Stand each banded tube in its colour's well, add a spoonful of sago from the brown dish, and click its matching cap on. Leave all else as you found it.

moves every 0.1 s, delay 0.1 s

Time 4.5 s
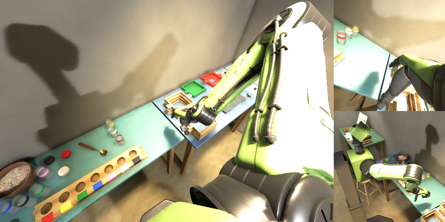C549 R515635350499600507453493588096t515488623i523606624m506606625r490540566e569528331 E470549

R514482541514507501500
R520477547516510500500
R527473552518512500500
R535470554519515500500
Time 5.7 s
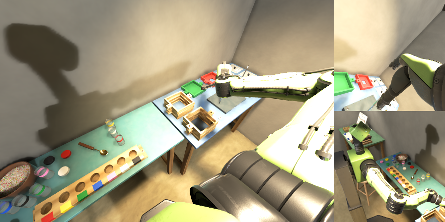C549 R575604403534576556519436575096t515488623i523606624m506606625r490540566e600550309 E470549

R574513492501532502500
R567527483496532503500
R559536475492532504500
R550537472491532506500
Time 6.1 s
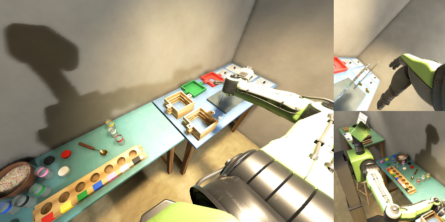C549 R606612398552578534553439559096t515488623i523606624m506606625r490540566e603571303 E470549

R536528476494531509500
R518520485501528513500
R503517492506526515500
R493518495508524516500
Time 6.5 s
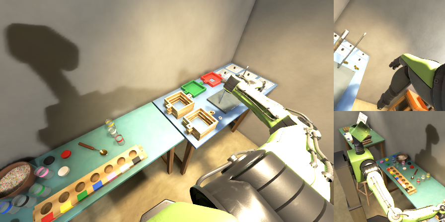C549 R618625389544589507585456528096t515488623i523606624m506606625r490540566e593590306 E470549

R486519497506522516500
R481518499504519515500
R476516501503517514500
R473514502502515513500
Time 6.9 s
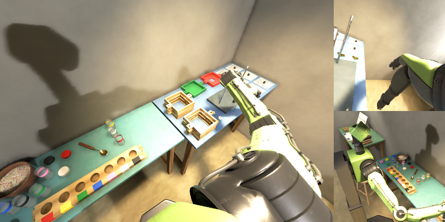C549 R611633388527596503596473502096t515488623i523606624m506606625r490540566e584596311 E470549

R472512502501513512500
R472509503501511510500
R473507503500510509500
R475505503500508508500
